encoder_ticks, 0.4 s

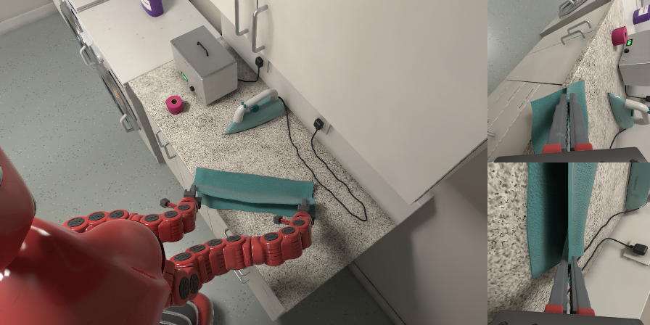R joints 82 6 -20 21 7 -28 14, 538 -554 61, 74 -8 -67, 68 6 73, 3. L joints -88 3 26 23 4 -35 -7, 520 -133 58, 72 15 -67, 68 3 73, 3. Torso joints 836. Camera 14 -415 1290, 47 8 -88, 18 -98 0
2983,2115,1826,2284,2127,1727,2205,3,1049,2082,2347,2305,2095,1655,1972,3,836

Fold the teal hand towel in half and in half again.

3022,2113,1840,2269,2178,1737,2159,0,1003,2078,2326,2296,2048,1658,2019,0,836
